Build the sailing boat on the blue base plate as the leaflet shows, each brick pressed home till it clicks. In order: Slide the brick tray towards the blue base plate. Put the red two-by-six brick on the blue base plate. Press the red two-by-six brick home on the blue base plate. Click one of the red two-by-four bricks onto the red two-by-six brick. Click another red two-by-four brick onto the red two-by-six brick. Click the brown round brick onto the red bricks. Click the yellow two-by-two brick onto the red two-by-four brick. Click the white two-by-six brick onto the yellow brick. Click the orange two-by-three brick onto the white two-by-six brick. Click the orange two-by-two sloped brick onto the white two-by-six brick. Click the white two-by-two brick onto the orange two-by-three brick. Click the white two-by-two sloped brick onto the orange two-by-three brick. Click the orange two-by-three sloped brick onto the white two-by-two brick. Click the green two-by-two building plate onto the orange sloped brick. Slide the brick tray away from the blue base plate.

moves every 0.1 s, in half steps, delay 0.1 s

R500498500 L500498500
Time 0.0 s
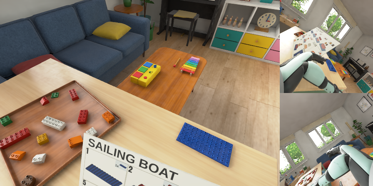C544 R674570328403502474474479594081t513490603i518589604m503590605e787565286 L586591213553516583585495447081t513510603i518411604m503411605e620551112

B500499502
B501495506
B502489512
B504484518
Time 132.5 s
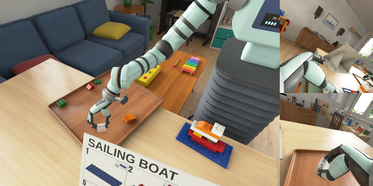C544 R463621330507593463402500481026t513520604i517559605m503559605e528586410 L641598277411516543543495590081t513510603i518411604m503411605e735544309

hold
hold
R529490500500492500500
R559480496500484500500
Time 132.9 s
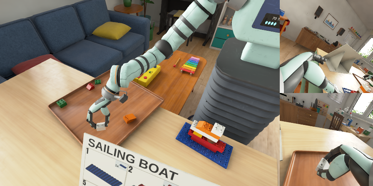C544 R466620330508593463402500478026t513520604i517559605m503559605e529586411 L641598277411516543543495590081t513510603i518411604m503411605e735544309

R577474495498482499500
R588472494498478499500e522514530
R595472493500476500500e520512529
R595472493501476498500
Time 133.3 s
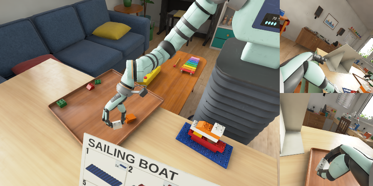C544 R487614328513593465408499461026t513520604i517559605m503559605e534590417 L641598277411516543543495590081t513510603i518411604m503411605e735544309

R595470493499476497500t502528489
R595470493499476497500
R595470493501476498500
R595470493500476500500
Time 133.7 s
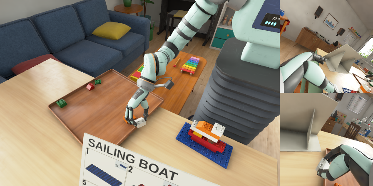C544 R506608326519593468415499448026t513521604i517559605m503559605e539592420 L641598277411516543543495590081t513510603i518411604m503411605e735544309

R595470493499474497500
R595470493499474497500
R595470493499476497500
R595470493501476498500
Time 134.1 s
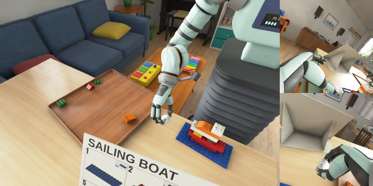C544 R530602325526592472427499431026t513521604i517559605m503559605e543594420 L641598277411516543543495590081t513510603i518411604m503411605e735544309

R595474493501476498500
R594478492499476497500
R587486493498478499500t501527490
R575498494500482500500
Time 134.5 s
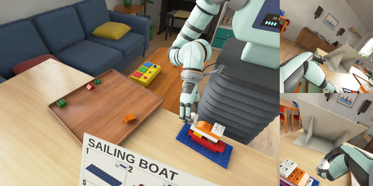C544 R550598323530592476440499420026t513521604i517559605m503559605e547596416 L641598277411516543543495590081t513510603i518411604m503411605e735544309

R558510498
R544520500
R526524501
R511522500
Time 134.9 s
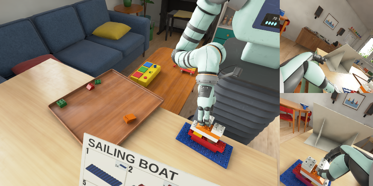C544 R558603322531592477442499419026t512521604i517559605m503559605e552598417 L641598277411516543543495590081t513510603i518411604m503411605e735544309

R504512502
hold
R498498504
hold
hold
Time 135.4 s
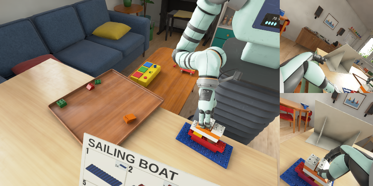C544 R558604322531592477442499419026t512521604i517559605m503559605e552598418 L641598277411516543543495590081t513510603i518411604m503411605e735544309

hold
R498496504
hold
R498496504
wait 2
R503502499
R505504498
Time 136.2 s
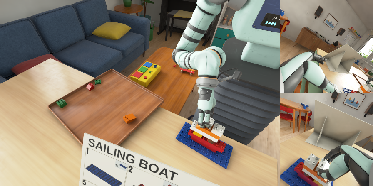C544 R558604322531592477442499419026t512521604i517559605m503559605e552598418 L641598277411516543543495590081t513510603i518411604m503411605e735544309

R504504500500502500500
R502502501
R500500500
hold
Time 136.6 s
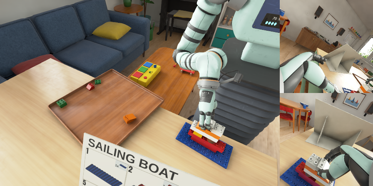C544 R559606322531592477441500419026t512521604i517559605m503559605e553598417 L641598277411516543543495590081t513510603i518411604m503411605e735544309

hold
R501498503
hold
R500498504
R499498506
R498498505
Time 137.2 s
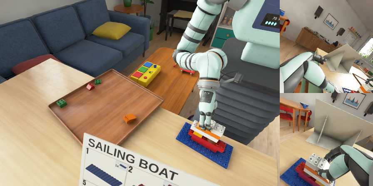C544 R559606322531592477441500419026t512521604i517559605m503559605e553598418 L641598277411516543543495590081t513510603i518411604m503411605e735544309

R497498503
R497498501
R499500502
R501502503
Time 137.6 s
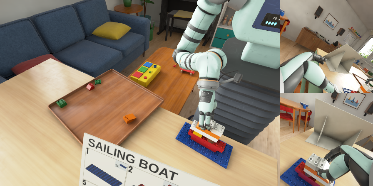C544 R559606322531592477441500419026t512521604i517559605m503559605e553598418 L641598277411516543543495590081t513510603i518411604m503411605e735544309

R501506503499500497500
R499510502497500497500
R498514504497500497500
R499514502497500497500
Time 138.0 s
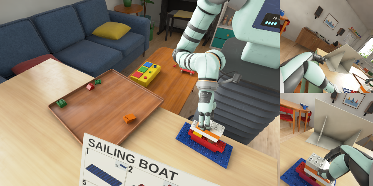C544 R559607322532591475441499419026t513521604i517559605m503559605e553598419 L641598277411516543543495590081t513510603i518411604m503411605e735544309

R501510503501500503500
R502510501503500508500t500521493i500486496m501493498
R502508501503500503500t500507498i500495499m500497499
R500506500503500497500t500499500i500501500m500501500
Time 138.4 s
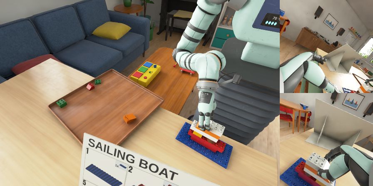C544 R559607322530592476441498419026t513521604i517559605m504560605e553598419 L641598277411515543543495590081t513510603i518411604m503411605e735544309

R500506500i500501500
R502502501t500498500i500502500m500502500
R501494503t500498500i500502500m500502500
R499490502t500494500i500505500m500506500
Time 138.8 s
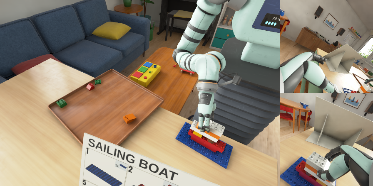C544 R559608322531592477441500419032t513517604i517562605m503562605e554598419 L641598277411516543543495590081t513510603i518411604m503411605e735544309

R499492502t500493500i500506500m500506500
Rt500495500i500503500m500503500
hold
hold
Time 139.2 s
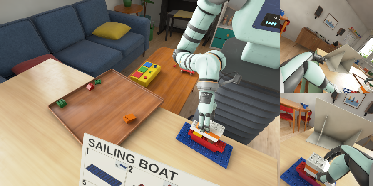C544 R559607322531592477441500419042t513512604i517566605m503567605e554598418 L641598277411516543543495590081t513510603i518411604m503411605e735544309

R490476507t500499500i501501500m500501500
R479458512500504500500
R459462519500522500500e499500497
R439476527500542500500i500501500
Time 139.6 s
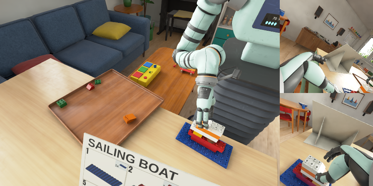C544 R554601324530592475435500424044t513511604i518567605m503567605e553598417 L641598277411516543543495590081t513510603i518411604m503411605e735544309

R431490532500554500500
R429502531502560501500
R429512531502562501500e523504504
R430518530501564503500e507500503
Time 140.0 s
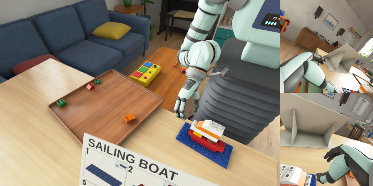C544 R538601330517592465409501458044t513511604i518568605m503568605e559599419 L641598277411516543543495590081t513510603i518411604m503411605e735544309

R430520530501564503500e502500496
R430520530500562500500e498502490
R430520530500562500500e490500484
R430520530501562503500e485498480
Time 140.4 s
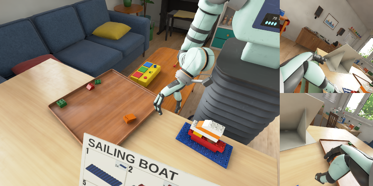C544 R522606335499592462400501505044t513511604i518568605m503568605e558599417 L641598277411516543543495590081t513510603i518411604m503411605e735544309

R430520528501564503500e486496474
R430522528502564501500e492498464
R430524528502562501500e505500454
R431526526502562501500e511498446
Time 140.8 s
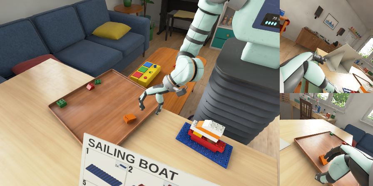C544 R504612342480593469417500555044t513511604i518568605m503568605e557599410 L641598277411516543543495590081t513510603i518411604m503411605e735544309

R434528525500562500500
R438532525499558502500
R452536520501540503500
R465536515502520501500
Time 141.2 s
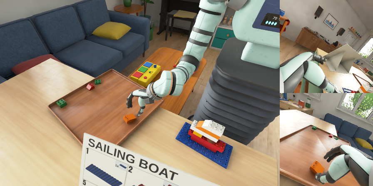C544 R492619346470593477440500580044t513511604i518568605m503568605e558597399 L641598277411516543543495590081t513510603i518411604m503411605e735544309

R480522511
hold
hold
hold
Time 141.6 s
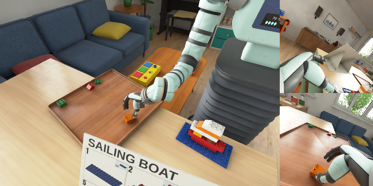C544 R490622347469593479442500582044t513511604i518568605m503568605e556597399 L641598277411516543543495590081t513510603i518411604m503411605e735544309

hold
hold
R500500500
hold
hold
